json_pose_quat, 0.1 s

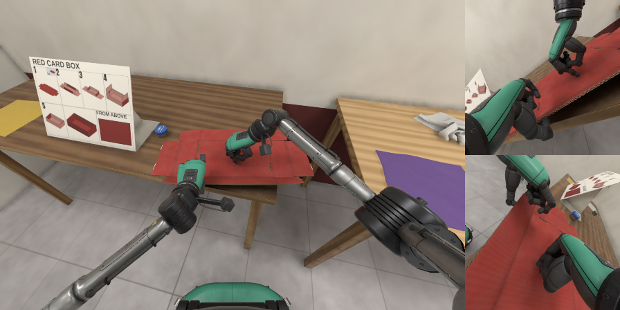R 534 -16 816, 2 -1 -100, 17 98 -1, 0, tips 21 44 80, 18 45 123, 6 43 75, -10 40 66, -23 39 60. L 459 96 832, 45 0 -89, -89 1 -45, 27, tips 16 -17 107, 16 -77 107, 6 -43 74, -10 -40 66, -21 -39 60. Base. Head 0 42. Camera 129 0 1307, 66 0 -75, 0 -100 0
{"right": {"position": [0.534, -0.016, 0.816], "rotation": [0.008, 0.087, 0.996, -0.005], "gripper": 0.000, "thumb": [0.021, 0.044, 0.080], "index": [0.018, 0.045, 0.123], "middle": [0.006, 0.043, 0.075], "ring": [-0.010, 0.040, 0.066], "little": [-0.023, 0.039, 0.060]}, "left": {"position": [0.459, 0.096, 0.832], "rotation": [0.166, -0.685, 0.690, -0.165], "gripper": 0.027, "thumb": [0.016, -0.017, 0.107], "index": [0.016, -0.077, 0.107], "middle": [0.006, -0.043, 0.074], "ring": [-0.010, -0.040, 0.066], "little": [-0.021, -0.039, 0.060]}, "base": [0.000, 0.000, 0.000], "head": [-0.001, 0.734]}

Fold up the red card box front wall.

{"right": {"position": [0.533, -0.019, 0.800], "rotation": [0.004, 0.088, 0.996, -0.011], "index": [0.015, 0.060, 0.127], "ring": [-0.010, 0.040, 0.067], "little": [-0.022, 0.039, 0.060]}, "left": {"position": [0.460, 0.095, 0.833], "rotation": [0.163, -0.686, 0.690, -0.162], "gripper": 0.025, "thumb": [0.017, -0.019, 0.105], "index": [0.016, -0.077, 0.108], "little": [-0.021, -0.038, 0.060]}, "head": [-0.003, 0.734]}
